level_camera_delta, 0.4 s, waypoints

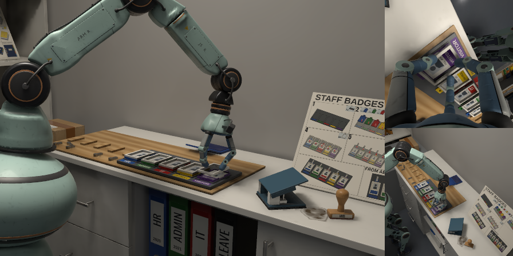R 62 410 1286, -16 97 -20, -97 -12 19, 44, tips 0 -35 146, 18 11 144, -28 20 146. Base. Camera 477, 0 23 97, 100 -2 0

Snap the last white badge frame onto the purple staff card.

R500509500501504503486t500507498i500500500m506492497 B500500500
